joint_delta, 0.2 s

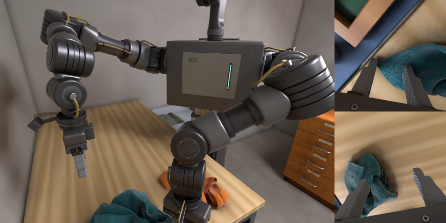R joints 113 31 -118 97 -72 18 18, 552 -265 982, 0 0 -100, -70 -71 0, 70. L joints 95 -2 -124 81 -57 10 -15, 532 34 817, 0 0 -100, -17 -98 0, 41. Torso joints 717. Base. Camera 862 109 1320, -86 -33 -39, -36 93 0

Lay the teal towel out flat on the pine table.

R500500500499500500500500 L497500498499501498499499 B500500500
